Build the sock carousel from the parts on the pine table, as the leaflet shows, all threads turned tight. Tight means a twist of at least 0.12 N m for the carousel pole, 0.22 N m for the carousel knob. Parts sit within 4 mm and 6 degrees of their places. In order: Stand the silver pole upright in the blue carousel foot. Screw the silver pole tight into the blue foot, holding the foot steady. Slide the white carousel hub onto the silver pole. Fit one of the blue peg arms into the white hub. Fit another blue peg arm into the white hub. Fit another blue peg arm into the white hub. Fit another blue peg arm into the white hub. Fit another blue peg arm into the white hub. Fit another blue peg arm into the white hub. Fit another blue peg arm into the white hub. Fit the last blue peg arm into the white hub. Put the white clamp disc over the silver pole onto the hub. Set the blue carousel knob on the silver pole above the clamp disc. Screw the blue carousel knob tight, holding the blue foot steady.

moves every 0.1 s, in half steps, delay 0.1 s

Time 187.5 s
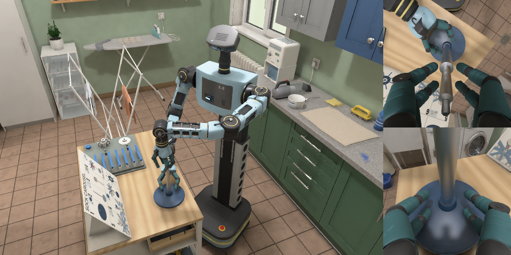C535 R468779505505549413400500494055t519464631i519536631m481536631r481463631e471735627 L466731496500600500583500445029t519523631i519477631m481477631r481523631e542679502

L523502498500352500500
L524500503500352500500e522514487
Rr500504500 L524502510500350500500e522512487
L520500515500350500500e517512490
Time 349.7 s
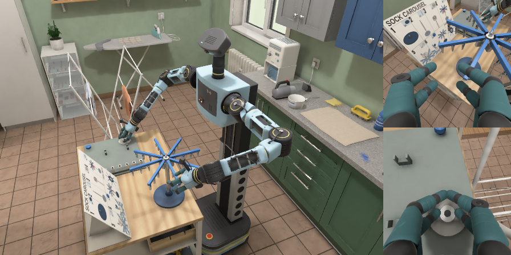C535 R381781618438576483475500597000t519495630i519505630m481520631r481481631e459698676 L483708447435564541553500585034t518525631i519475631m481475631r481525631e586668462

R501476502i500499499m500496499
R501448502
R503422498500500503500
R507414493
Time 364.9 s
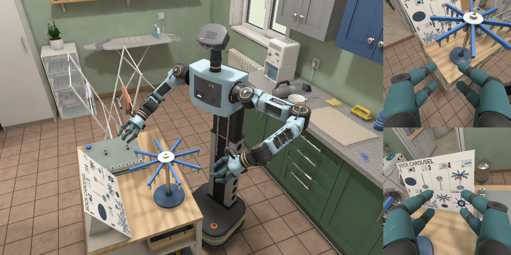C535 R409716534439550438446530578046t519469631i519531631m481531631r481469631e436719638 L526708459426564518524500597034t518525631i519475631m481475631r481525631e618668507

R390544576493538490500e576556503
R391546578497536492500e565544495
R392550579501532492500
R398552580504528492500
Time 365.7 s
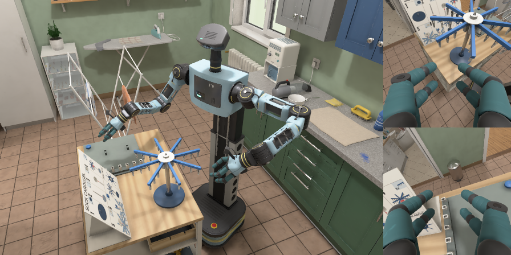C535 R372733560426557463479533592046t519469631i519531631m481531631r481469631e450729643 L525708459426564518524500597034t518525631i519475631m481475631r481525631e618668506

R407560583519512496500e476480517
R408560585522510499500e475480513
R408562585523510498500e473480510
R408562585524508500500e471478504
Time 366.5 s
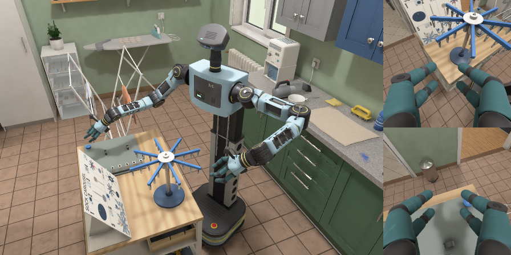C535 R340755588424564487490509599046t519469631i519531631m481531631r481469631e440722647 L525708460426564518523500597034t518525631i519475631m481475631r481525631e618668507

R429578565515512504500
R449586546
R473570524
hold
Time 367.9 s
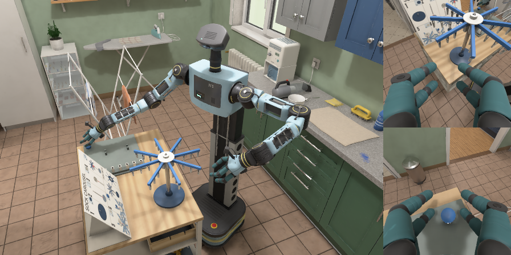C535 R327772599422563497496500600046t519469631i519531631m481531631r481469631e435718637 L525708460426564518524500597034t518525631i519475631m481475631r481525631e618668507

R498520504500502500500t500502500i500498500m500498500r500502500
R496540505t500504499i500495499m500495499r500505499
R498550504t500501500i500499500m500499500r500501500
R501544504t500505499i500493499m500493499r500507499
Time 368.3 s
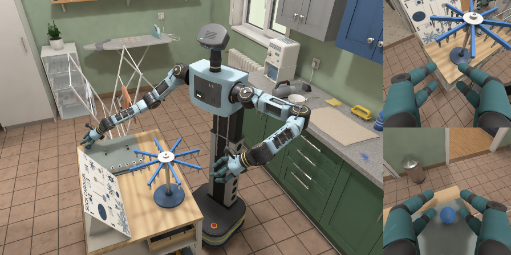C535 R327776600422563497497500600041t519471631i519528631m481529631r481472631e435718635 L525708460426564518524500597034t518525631i519475631m481475631r481525631e618668507

R502528503t500504500i500496500m500496500r500504500
R502514503t500505500m500495500r500504500
Rt500504501i500496501m500496501r500504501
Rt500504500m500496500
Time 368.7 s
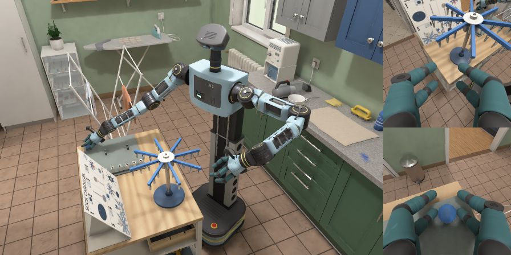C535 R327781600422563497497500600032t519476631i519524630m481524631r481476631e434716630 L525708460426564518524500597034t518525631i519475631m481475631r481525631e618668507

Rt500505500i500496500m500501500r500499500
Rt500505500i500495500
Rt500505500i500495500
Rt500505500i500495500
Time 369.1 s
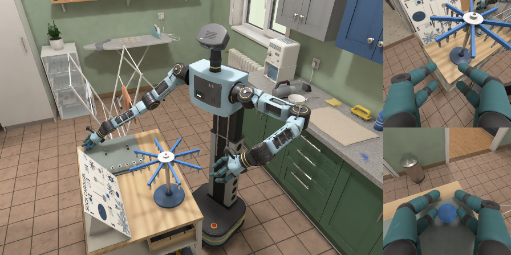C535 R327781600422563497497500600021t519482631i519519631m481525631r481475631e434716630 L525708460426564518524500597034t518525631i519475631m481475631r481525631e618668507

Rt500505500i500495500
Rt500505500i500495500
Rt500505500i500495500
Rt500505500i500495500
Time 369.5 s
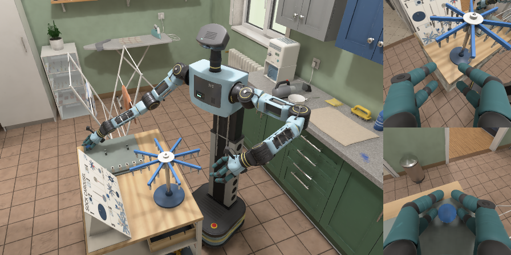C535 R327781600422563497497500600009t519488631i519514631m481525631r481475631e434716630 L525708460426564518524500597034t518525631i519475631m481475631r481525631e618668507

Rt500505500i500495500
Rt500505500i500495500
Rt500504500i500495500
Rt500502499i500496499m500496499r500504499
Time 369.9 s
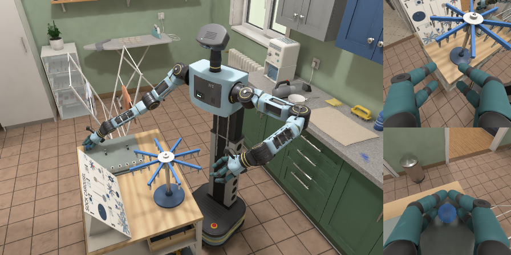C535 R327781600422563497497500600000t519494631i519508631m481525631r481475631e434716630 L525708460426564518524500597034t518525631i519475631m481475631r481525631e618668507

Rt500511495i500484492m500482495r500518495
Rt500502499i500496499m500496500r500504500
Rt500502499i500496499m500498500r500502500
Rt500502499i500495498m500496499r500503499
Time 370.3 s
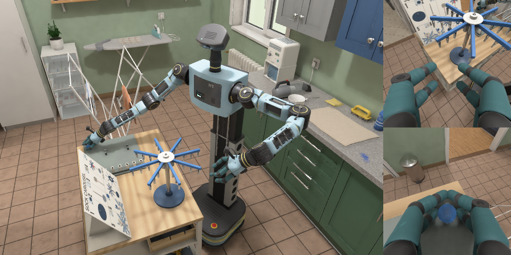C535 R327781600422563497497500600000t519495631i519507631m481523631r481477631e434716630 L525708460426564518524500597034t518525631i519475631m481475631r481525631e618668507

hold
hold
R502498503m500496499
hold
Ri500496498
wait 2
R500468503501500502500
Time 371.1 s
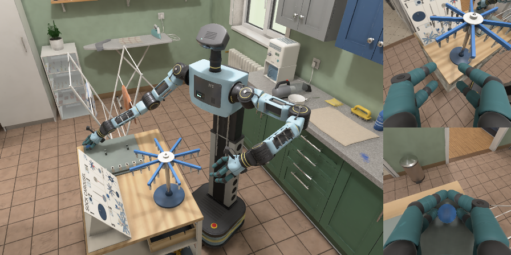C535 R327781600422563498497500600000t519494631i519507631m481523631r481477631e434716630 L525708460426564518524500597034t518525631i519475631m481475631r481525631e618668507

R501438502
R507416500e508510556
R517412493500496500500
R535412477499488498500
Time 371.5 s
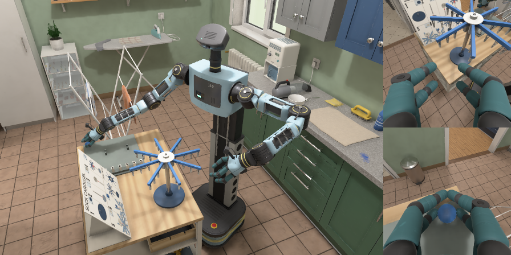C535 R327773600422563498497500600000t519494631i519507631m481523631r481477631e435718636 L525708459426564518524500597034t518525631i519475631m481475631r481525631e618668507

R555412461498480497500t500502499
R575416447495474496500i500496498
R586420439495470496500e518506556
R591426435495468496500e512500548
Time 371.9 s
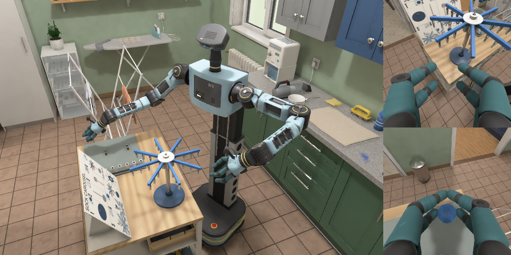C535 R335758594423563490488501599000t519494631i519507631m481523631r481477631e438720646 L525708460426564518524500597034t518525631i519475631m481475631r481525631e618668507

R592428432494468495500e508496539
R590428433492470496500e505496528
R590428433491470494500e502496520
R590428433492470496500e499494513
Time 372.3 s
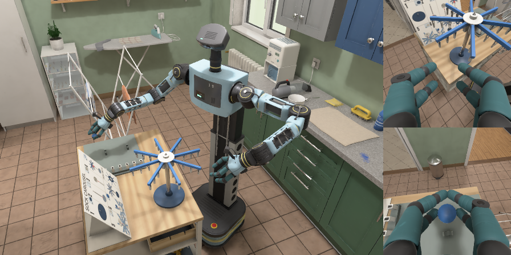C535 R351746582428564475471505596000t519494631i519507631m481523631r481477631e440720654 L525708460426564518524500597034t518525631i519475631m481475631r481525631e618668506

R592426432492468496500
R593428431492468496500
R595430433492468496500i500497498
R595434433493468497500
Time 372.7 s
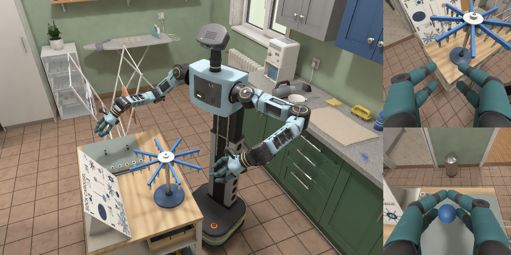C535 R366733570435564460455509589000t519494631i519507631m481523631r481477631e440719656 L525708460426564518524500597034t518525631i519475631m481475631r481525631e618668506

R596436432493468497500e489496481
R598440430493468500500e487496478
R598442430493468500500
R601446431494468502500
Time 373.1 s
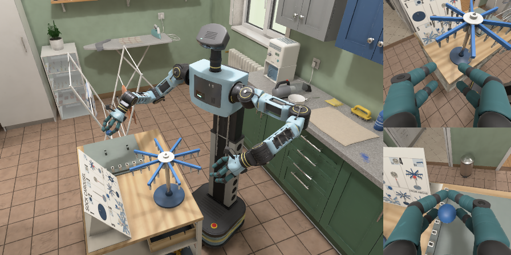C535 R383723558444563447440513579000t519494631i519508630m481523631r481477631e439719653 L525708459426564518524500597034t518525631i519475631m481475631r481525631e618668506

R602448430496466501500
R605452430497466502500
R607456429498466504500e491498445
R607462429499466506500e491498443
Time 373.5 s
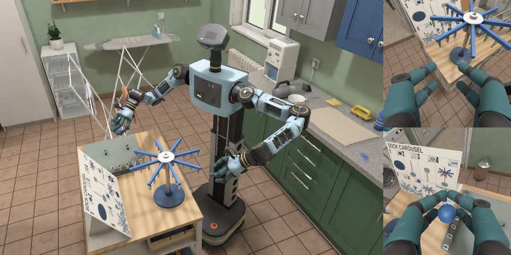C535 R400714546454561436426514566000t519494631i519508630m481523631r481477631e438719646 L525708460426565518524500597034t518525631i519475631m481475631r481525631e618668506

R607466429499466506500e495496437
R609470430499466506500e497498431
R612472430502466506500
R612476430502464506500
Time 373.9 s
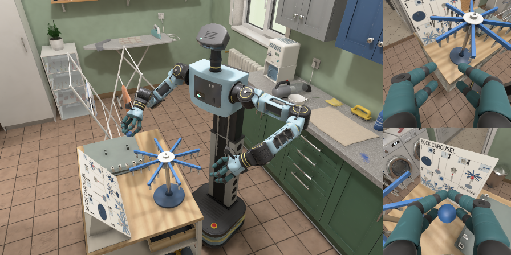C535 R419708534465560428414511550000t519494631i519508630m481523631r481477631e437719636 L525708459426565518524500597034t518525631i519475631m481475631r481525631e618668507

R612478430503464508500
R612480430503464508500
R613482432505466507500
R613482432505466507500e517478417
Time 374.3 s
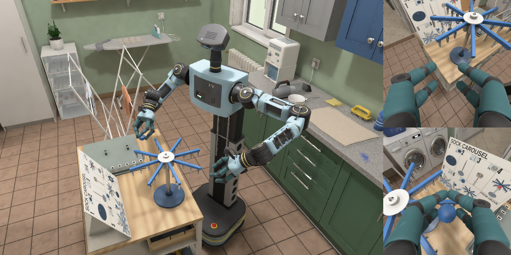C535 R438704521477560423406506532000t519494631i519508630m481523631r481477631e438718622 L526708459426565518524500597034t518525631i519475631m481475631r481525631e618668507

R612482430505466507500e520474417
R609486430505464507500e522472421
R602494430503464505500e527476424
R578510437502474503500e527486444
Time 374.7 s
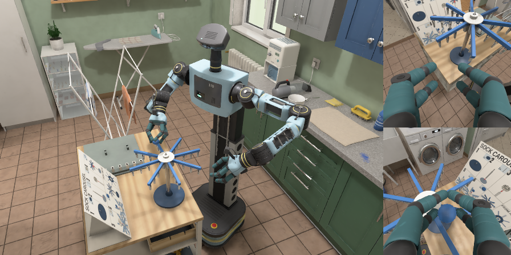C535 R458702509490562422401501513000t519494631i519508630m481523631r481477631e441714608 L526708459426564518523500597034t518525631i519475631m481475631r481525631e618668507

R549524448
R521524468499494498500
R508514487499498498500
hold
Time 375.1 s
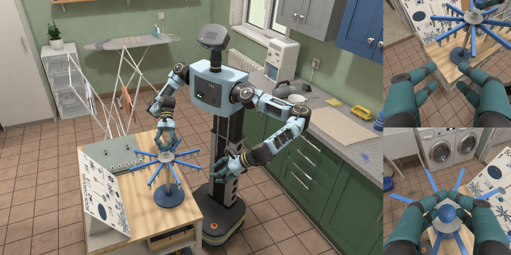C535 R469704499498563423400499502000t519494631i519508630m481523631r481477631e446713600 L526708459426564518524500597034t518525631i519475631m481475631r481525631e618668507

R500500503
hold
hold
hold
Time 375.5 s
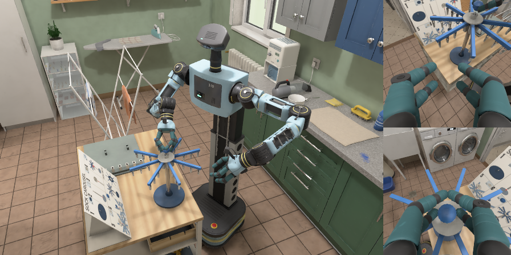C535 R469705498499563422400500502000t519494631i519508630m481523631r481477631e446713600 L526708459426564518524500597034t518525631i519475631m481475631r481525631e618668507

R498498504
R495500503499500498500
R494502502
R494506502
R497508502
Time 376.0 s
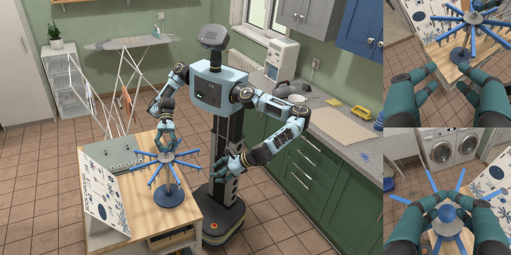C535 R468705498499563422400500501000t519494631i519508630m481523631r481477631e446713600 L526708459426564518524500597034t518525631i519475631m481475631r481525631e618668507

R500510503
R501510504
R501510504
R501508504
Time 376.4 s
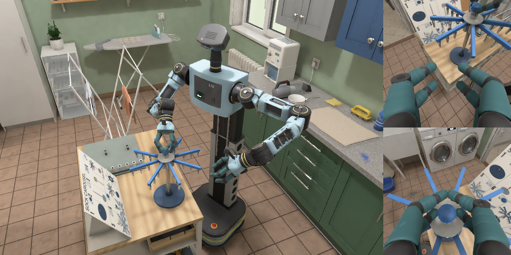C535 R468707498499563422400500501000t519494631i519508630m481523631r481477631e446714601 L526708459426564518524500597034t518525631i519475631m481475631r481525631e618668507

R500510503
R500508503
hold
hold
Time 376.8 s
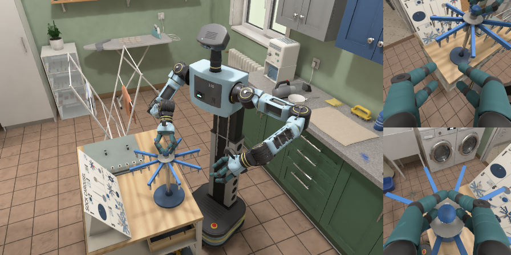C535 R468709498499563422400500501000t519494631i519508630m481523631r481477631e446715602 L526708459426564518524500597034t518525631i519475631m481475631r481525631e618668507

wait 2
Rt500500499i500498499m500497499r500503499
Rt500490501i500508501m500501500r500499500
R499498506t500482500i500520501m500506500r500494500
Rt500477500i500524500m500508500r500493500
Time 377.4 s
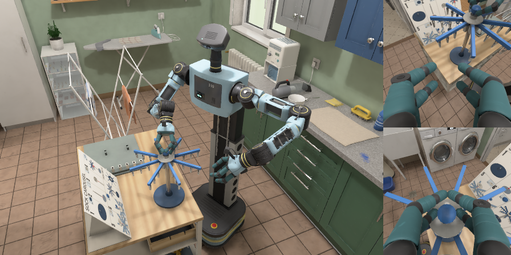C535 R468709498499563422400500502001t519492631i519509631m481523631r481476631e446715602 L526708459426564518524500597034t518525631i519475631m481475631r481525631e618668507

Rt500482500i500518500r500494501
Rt500490500
Rt500497500i500503500
hold
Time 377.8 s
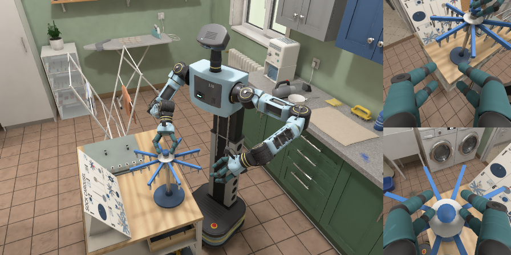C535 R468709498499563422400500502046t519469631i519531631m481530631r481470631e446715602 L525708459426564518524500597034t518525631i519475631m481475631r481525631e618668507

hold
Rt500501500i500499500
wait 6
R501490512
R501468529
R495452552500498500500t500495500i500505500m500505501r500495500
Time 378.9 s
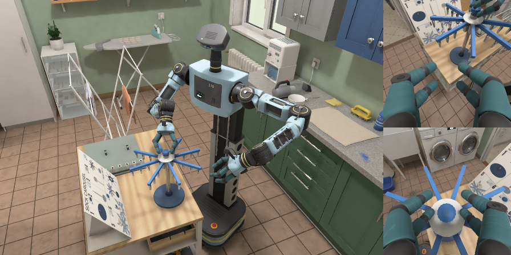C535 R468708499499563422400500502046t519469631i519531631m481531631r481469631e446715602 L526708459426564518524500597034t518525631i519475631m481475631r481525631e618668507

R482448574501494502500
R463462590504486502500m500504500
R441480603508478501500e448496576
R427496611510470500500
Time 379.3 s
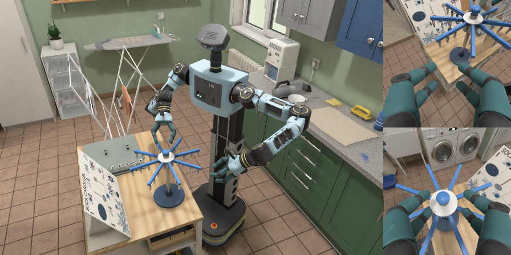C535 R465701511502563423400499497055t519464631i519535631m481535631r481465631e442715607 L526708459426564518524500597034t518525631i519475631m481475631r481525631e618668507

R419504614511466502500m500501500
R417506615511466502500
R417506615512466504500
R420510616512464504500
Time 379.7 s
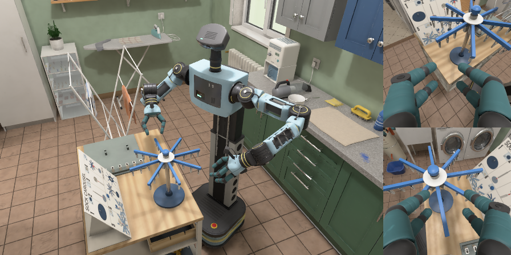C535 R451702529515568428402499478055t519464631i519536631m481536631r481464631e434714624 L525708460426564518524500597034t518525631i519475631m481475631r481525631e618668507

R422520614514462502500
R435544605508470501500
R459576583499488498500
R486608559490506497500
